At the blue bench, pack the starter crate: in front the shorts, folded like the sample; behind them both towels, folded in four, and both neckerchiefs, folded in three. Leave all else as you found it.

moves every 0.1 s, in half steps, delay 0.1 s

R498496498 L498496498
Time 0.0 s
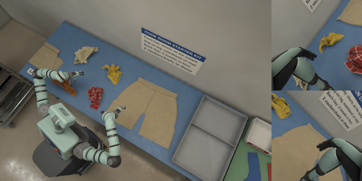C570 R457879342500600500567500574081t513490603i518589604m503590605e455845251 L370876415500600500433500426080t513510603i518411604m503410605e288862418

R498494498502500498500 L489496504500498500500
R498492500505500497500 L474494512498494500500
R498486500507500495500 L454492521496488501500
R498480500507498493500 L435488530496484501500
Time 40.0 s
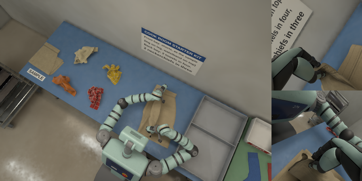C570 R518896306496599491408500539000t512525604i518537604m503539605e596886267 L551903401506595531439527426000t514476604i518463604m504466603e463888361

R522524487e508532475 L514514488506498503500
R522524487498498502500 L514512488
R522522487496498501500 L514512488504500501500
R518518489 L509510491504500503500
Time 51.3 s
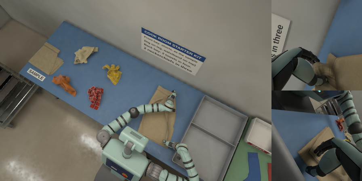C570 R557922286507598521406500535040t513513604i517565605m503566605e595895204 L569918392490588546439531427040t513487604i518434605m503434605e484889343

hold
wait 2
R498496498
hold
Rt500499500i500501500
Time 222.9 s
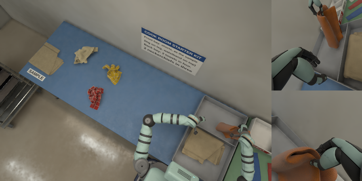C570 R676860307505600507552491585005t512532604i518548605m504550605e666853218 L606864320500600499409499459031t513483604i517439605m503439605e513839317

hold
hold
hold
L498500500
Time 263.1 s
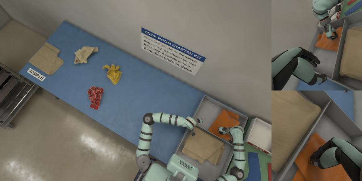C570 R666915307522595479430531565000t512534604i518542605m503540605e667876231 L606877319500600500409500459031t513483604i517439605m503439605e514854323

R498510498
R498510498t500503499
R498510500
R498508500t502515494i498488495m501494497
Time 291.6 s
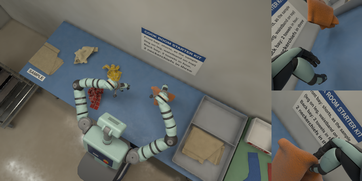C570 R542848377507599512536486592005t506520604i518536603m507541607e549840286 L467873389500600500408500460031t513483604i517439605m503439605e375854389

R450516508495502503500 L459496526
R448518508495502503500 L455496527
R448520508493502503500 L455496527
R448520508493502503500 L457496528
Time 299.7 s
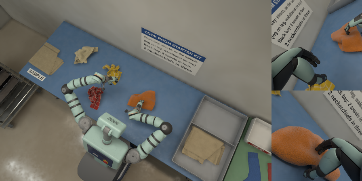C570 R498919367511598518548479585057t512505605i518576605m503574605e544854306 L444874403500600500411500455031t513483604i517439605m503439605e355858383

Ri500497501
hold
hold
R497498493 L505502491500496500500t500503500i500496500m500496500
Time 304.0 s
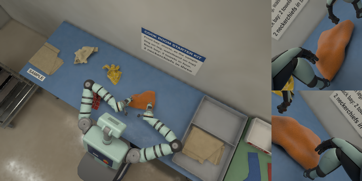C570 R517911359502599510523490597056t512505605i518574605m503574605e560858277 L475911369505599509440510420056t513495604i517427605m503426605e401859391

R497526508513500496500 L507526495509496493500
R497524504508500499500 L500524498507496495500
R498522502 L498524500
R498522502502500498500 L500522498502500498500
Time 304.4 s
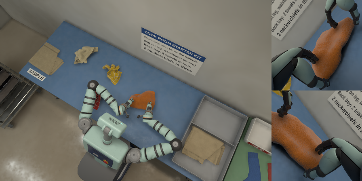C570 R517916361504598518522482596056t512505605i518574605m503574605e561862278 L477916369509598516444518419056t513495604i517427605m503426605e405861391

R498520502502500498500 L500520500502500498500
R498518500502500498500 L498518500502498498500
R498514500 L498514498
R498510500502500500500 L498508498
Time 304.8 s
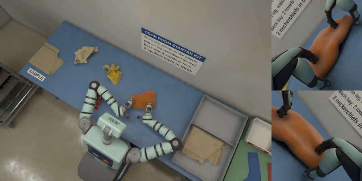C570 R517922362505598520522480595057t512505605i518574605m503574605e562866280 L477922369510598518445520419056t513495604i517427605m503426605e407865392

L498502498500500498500
Li500500501
Ri500499501 L498500500m500501500
hold
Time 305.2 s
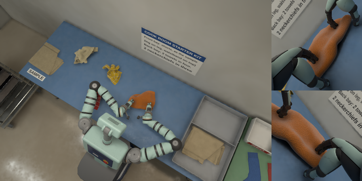C570 R517923362504598521522479595057t512505605i518574605m503574605e562867279 L477923369511598518445521419057t513495604i517426605m503425605e407866392

Rt501500500 Li501501500
Rt501502500i500497500m500497501 Lt500495500m500503500
R500502500t500504500m500495501 Lt500493500i500503499m500505500
R500502502m500495500 L500500502i500504500m500505500
Rt500504500i500496500m500495500 Lt500494500i500505500m500505500
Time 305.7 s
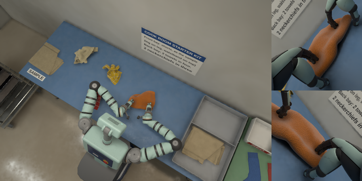C570 R517923362504598521522479595055t513506605i518573606m503573605e562867279 L477923369511598518445521419053t513492604i518427605m503427605e407866392

R500502500t500504500i500496500m500495500 L500500500i500506500m500505500
R500502502t500504500i500496500m500495500 L500500500t500496500m500505500
Rt500504500i500496500m500495500 L500500500t500497500i500505500m500505500
R500502500t500504500i500495500m500495500 L500500502t500497500i500505500m500505500
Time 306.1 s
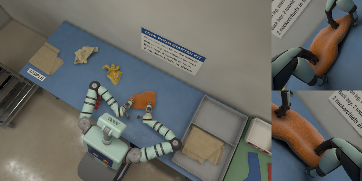C570 R517923363504598521522478595047t513511605i518570605m503570605e562867280 L478923370511598518445521419043t513486604i518431605m503431605e407866392

R500504500t500504500m500495500 Lt500497500i500505500m500505500
R500504502t500504500i500495500m500495500 L500502500t500497500i500505500m500505500
Rt500504500i500495500m500495500 L500502500t500497500i500505500m500505500
R498504500t500504500i500495500m500495500 L500502500t500497500i500505500m500505500
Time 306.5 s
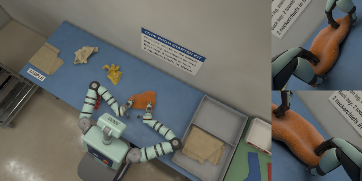C570 R517923363505598521522478595040t513515605i518568606m503567605e562867280 L478923370511598518445521419037t513483604i518434605m503434605e407867392

R500504500t500504500i500495500m500495500 L500502500t500497500i500505500m500505500
R500504502t500504500i500495500m500495500 L500504500t500497500i500505500m500506500
Rt500504500i500494500m501500500 L500504500t500497500i500505500
R500506500t500504500i500494500m500501500 L500504500t500497500i500506500m500501500
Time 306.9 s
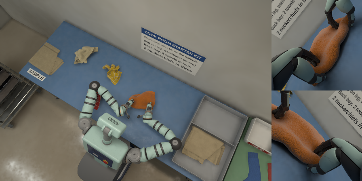C570 R517923364505598521522478595034t513519605i518565606m503565605e562867281 L479923371511598518445522419031t513480604i518436605m503437606e406867392

R500506502t500505500i500493500 L500504500t500497500
R500506502i500498499 L500504502t500497500i500507499
R500506502t500505499 L500506502t500496500i500502499
R500506502t500505499 L500506502
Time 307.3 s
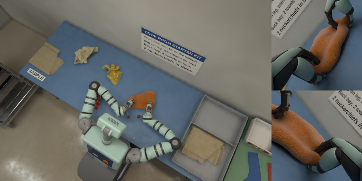C570 R517923364505598521522478595030t513522605i518564606m503565605e562867281 L479923371511598519445522419027t513478604i518438606m503438605e406867392

R499506504i500499500 L500506502t499496500
Ri500500501 Li499500500
Rt500503500 Lt499496500i500499500
Lt500495500
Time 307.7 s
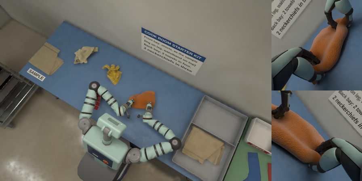C570 R517923365505598521522478595027t512525604i518564606m503565604e561867281 L479923372511598519445522419024t513475605i518438605m503438605e406868392

Rt500503500
Rt500504500i500500499 Lt500495499
Rt501505500 Lt500494499
hold
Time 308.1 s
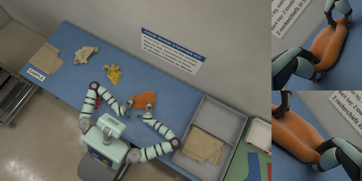C570 R517923365505598521522478595026t512526605i518565605m503565604e561868281 L479923372511598519445522419021t513471605i518437605m503438605e406868392

R502498500t501505500 L500498502
R502484500496502499500t500506500i500500501 L500482502497500504500t499496500
R502464498494502499500t500506499 L499462504495502503500
R502442498492502499500t500507499e490458498 L499442504495504503500t499496500
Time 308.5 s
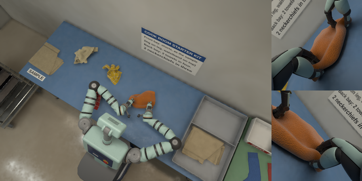C570 R518921365505598520523480595022t513531605i518565606m503566605e561866281 L479921372510598517444520419018t513468605i518437605m503437606e406866392

R498432498492504499500t500506499e490452498 L499430504495504503500t500495500
R498430498492504499500i500500499 L501428508495504503500t500495500
R502432500492504499500t500504500 L502434512495504503500t500494499
R503434505494504499500t500504500 L504434515495504503500t500492497i500504500m500504499
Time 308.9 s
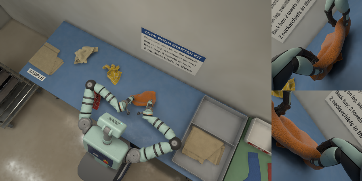C570 R519907365506599514525485596017t512536605i518565605m503566605e559857280 L480906374508599513441516420015t513464605i518437605m503437606e401858391

R503436507496504499500t500504500 L505434517495504503500t502480490i499513497m500509497
R503434509496504501500t502512494i500491499m500495499 L507434521498504502500t504468482i499523493m500515495
R504432511t504526487i499480496m500489498 L508434526498504502500t504466480i499523492m501515495
R506432515498504502500t505534479i499474493m500485496 L508434530498502502500i499521493
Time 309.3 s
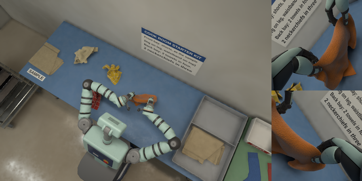C570 R520891367506599510528489595008t513542603i518562605m503563605e556849280 L481891379506599510438511422006t513459604i518441604m503439605e397851389

R507436519498504502500t505532481 L511436532498502502500
R507440521498504502500 L513438536498502502500
R508444524498504502500t505532480i500477492m501488496 L514444539498502502500
R510450524498504502500 L514450539498502502500
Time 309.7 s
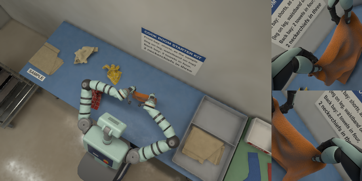C570 R522879371504600508531491595006t512543603i517561605m503562605e553845282 L484879386504600508437509423006t513458604i517441605m504439605e396849388

R512456526498504502500 L516458541498502502500
R514462528 L518464541500502500500
R517468533500504500500 L521468544
R518472537e481492529 L525472548500502500500
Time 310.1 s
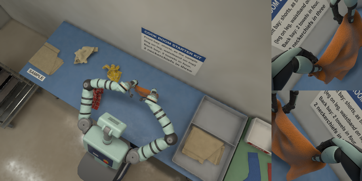C570 R525870377503600506533494594006t513543604i519561605m504562605e550842287 L488870396503600506436507424006t513458604i517441605m504439605e399848388

R522476542502502498500e480496535 L526474553
R525478548502502498500 L528478557502502498500
R525484544502504500500 L526484553
R519488535 L522490542
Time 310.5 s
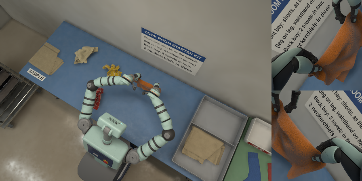C570 R530865388503600506535494593006t513543604i519561605m504562605e546841294 L494865408503600505434506425006t513458604i517441605m504439605e406849387

R511492520 L512492524
L503494507
R498496498
hold
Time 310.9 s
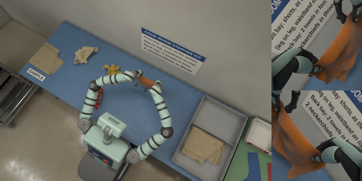C570 R532864392503600506536493593006t513543604i519561605m504562605e544842298 L497864413503600506434507425006t513458604i517441605m504439605e411850386

hold
hold
hold
hold
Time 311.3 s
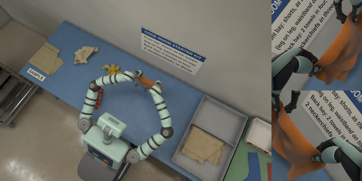C570 R532865392503600506536493593006t513543604i519561605m504562605e544842298 L497865413503600506434507425006t513458604i517441605m504439605e411850386

L498496498
hold
hold
hold
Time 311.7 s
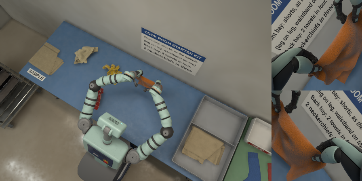C570 R532865392503600506536493593006t513543604i519561605m504562605e544842298 L497864413503600506434507425006t513458604i517441605m504439605e411850386

hold
hold
hold
hold
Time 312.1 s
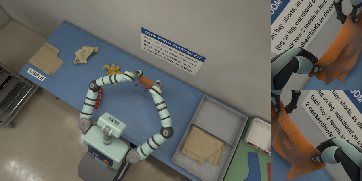C570 R532865392503600506536493593006t513543604i519561605m504562605e544842298 L497865413503600506434507425006t513458604i517441605m504439605e411850386

hold
hold
hold
hold
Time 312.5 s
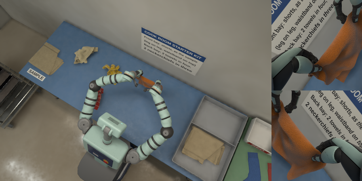C570 R532865392503600506536493593006t513543604i519561605m504562605e544842298 L497865413503600506434507425006t513458604i517441605m504439605e411850386

hold
hold
hold
hold
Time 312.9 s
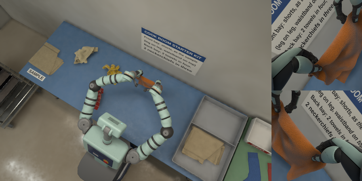C570 R532865392503600506536493593006t513543604i519561605m504562605e544842298 L497865413503600506434507425006t513458604i517441605m504439605e411850386

hold
hold
hold
hold
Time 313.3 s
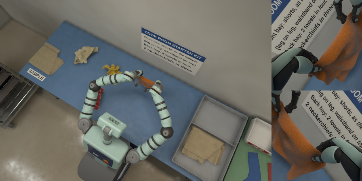C570 R532865392503600506536493593006t513543604i519561605m504562605e544842298 L497865413503600506434507425006t513458604i517441605m504439605e411850386

hold
hold
hold
hold
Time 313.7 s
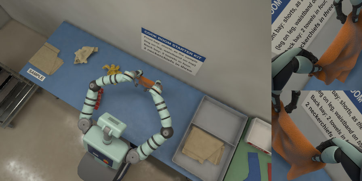C570 R532865392503600506536493593006t513543604i519561605m504562605e544842298 L497865413503600506434507425006t513458604i517441605m504439605e411850386

hold
hold
hold
hold
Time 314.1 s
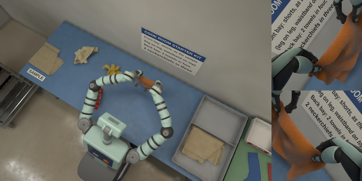C570 R532865392503600506536493593006t513543604i519561605m504562605e544842298 L497865413503600506434507425006t513458604i517441605m504439605e411850386

hold
hold
hold
hold
R507500509505500497500 L505502509505500497500
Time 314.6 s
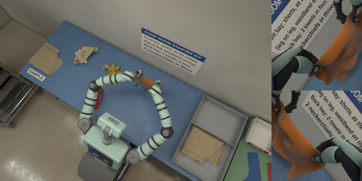C570 R532865392503600506536493593006t513543604i519561605m504562605e544842298 L497865413503600506434507425006t513458604i517441605m504439605e411850386

R513506522511500492500 L513506522511500494500
R517516531518500489500t505531480i498477492 L519516533518500489500
R521522534525500486500m500487496 L521522536525500486500t504468480i500522493
R518526527527500484500 L516528529527500484500
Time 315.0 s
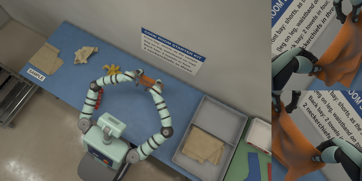C570 R535867397508599514536484592006t513544603i519561605m504563605e544844299 L500867418508599514435516426005t513458604i517441605m504439605e411853387

R511530518525500484500 L509530518527500484500
R503532507523500485500 L501532504523500485500i500523492m500515495
R497536495520500489500 L495536495518500487500
R489542482515500492500 L488542484516500490500
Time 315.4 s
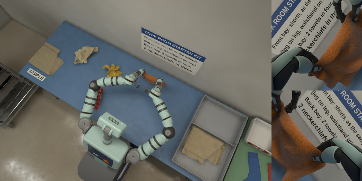C570 R538875402520592533532462586006t513544603i518562605m504563606e550851297 L503875423520592534438539431005t513457603i516440605m503438606e406862391

R484548473511500494500 L484548473511500494500
R479548466511500494500 L479550466509500495500
R478548462509500493500 L478548462509500495500m501516494
R478544462e512516488 L478544462
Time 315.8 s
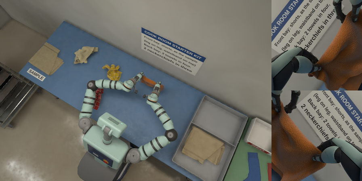C570 R536885398525588541530453583005t513545603i518562605m504564606e553855293 L500885419524588541440547435005t513456603i516440605m503438606e401867393

R477540464e507512493 L477540464500500500500
R477538464498500502500e507512493 L475538464498500502500
R476536462 L476536462
R474534459498500502500 L476534460498500502500
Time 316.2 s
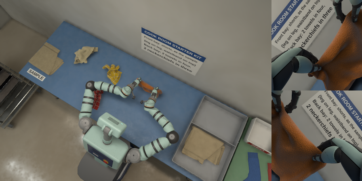C570 R531894390525587542530451582005t513545603i518562605m504564606e556858290 L496894411525587542441549436005t513456603i516440605m502438606e397871394

R474532458498500502500 L474534459496500501500
R476534458496500501500 L474534459496500501500
R476534460496500501500 L474534458497500504500e496510501
R474534459493500503500 L476532458495500505500
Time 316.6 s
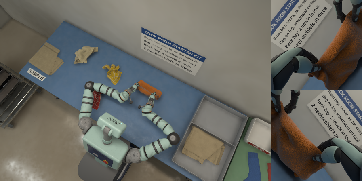C570 R525904380524588540530454583006t513545603i518562605m504564606e558862288 L490904401525588540440546435005t513457603i516440605m502438606e394875395

R474532459491500505500 L476530460491500505500
R474530459491500505500e502506500 L474532459491500505500
R474530459491500505500e502504500 L474532459491498507500t505469480
R474530458491500505500e502508500 L474530458491498507500
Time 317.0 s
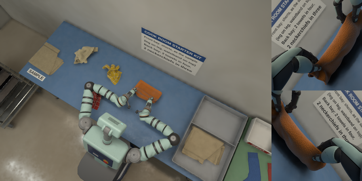C570 R520911372522591536532459585006t513545603i518562605m504563606e558863288 L485911393522591536439541433005t513457603i516440605m502438606e393877395

R474528458493500505500e504510499 L476528460493500505500
R479522466493500505500e502508502 L479522466493500503500
R483516477493500503500 L484516475495500503500
R490506488 L492506487
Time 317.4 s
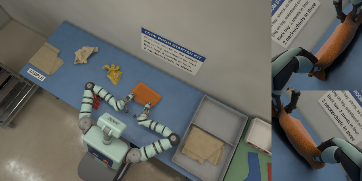C570 R515918363518594530533465588006t513544603i518562605m504563605e559865288 L479918384518594530438535430005t513457604i516440605m502439606e394880395

R497498495 L497498495
hold
hold
R498498498t505530481 Lt505469481m501515495
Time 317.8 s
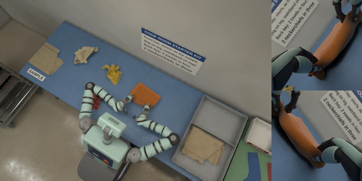C570 R514919362518594529533466588006t513544603i518562605m504563605e559865288 L479919383518594530437534430005t513457604i516440605m502439606e394880395

Rt503516490i499483495m500491497 Lt503482490i501516495m501510497
R498498498t501491500i500497499m500500499 L498498498t501508500i501501499m501499499
Rt500469502i500507500m500506500 Lt500531501i501491500m501492499
Rt501470501i500510500m500508500 Lt500530500i501489500m501491499
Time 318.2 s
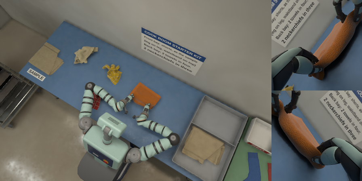C570 R514919362518594529533466588011t513538604i518561605m503562605e559865288 L479919383518594530437534430011t514462604i517440605m503438605e394880395

Rt500467498i500511500 Lt499532498i501489500m500492500
Rt500485499i500504500 Lt499514499i500496500m500497500
Rt499494499 Lt499505499
Rt499501500 Lt500498500
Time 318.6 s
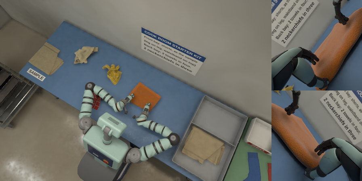C570 R514919362518594529533466588051t513507604i518571605m503570605e559865288 L479919383518594530437534430051t513493604i518429605m503430605e394880395

R496498497t500502500 L498498498i500501500
R496500497 L499500496
R498500498 L499500496
R499500496 L498500498
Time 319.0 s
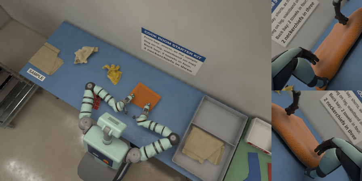C570 R514919362518594529533466588049t513508604i518570605m503570605e558865288 L479919383518594530437534430049t513491604i518430605m503430605e394880395

R497500495 L496500497
R496500497 L497500495
R498500498 L499500496
R498500498 L499500496
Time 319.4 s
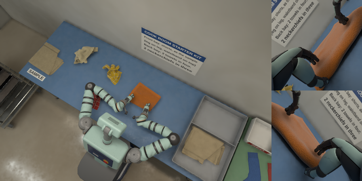C570 R514920361518594529533466588049t513509604i518570605m503570605e559866288 L478920382518594530437534430048t513491604i518430605m503430605e394881395

hold
R499498496 L498498498
R499498496
hold
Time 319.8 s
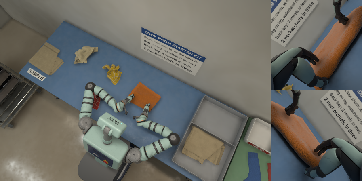C570 R514920361518594529533466588049t513509604i518570605m503570605e559866288 L478920382518594530437534430048t513491604i518430605m503430605e394881395

hold
R490492486498500502500 L490492484496500501500
R482486475493500505500 L482484473493500505500
R487468480489500506500 L487468480489500506500
R499452492487500508500 L497454493487500508500
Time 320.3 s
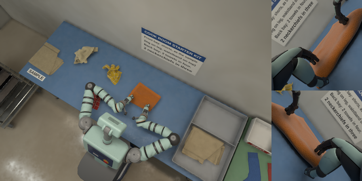C570 R512920358516595527534469589049t513509604i518570605m503570605e559865288 L477919379516595527437531429048t513491604i518430605m503430605e394879395

R509442505484500510500 L505442509484500510500
R516442517484500510500 L511442518484500510500
R521456523487502508500 L518456527487498508500
R524472530489504506500 L523472536489498506500
